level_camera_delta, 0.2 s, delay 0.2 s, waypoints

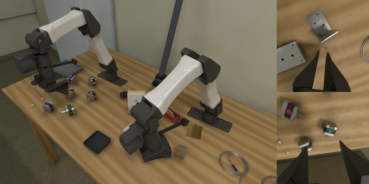R -356 549 712, 1 100 -9, 81 -6 -58, 75. L 107 633 430, 23 97 2, 28 -4 -96, 18. Camera 676, 0 62 78, 100 1 0

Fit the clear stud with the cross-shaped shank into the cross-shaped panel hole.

R500500500 L497495504494460513501
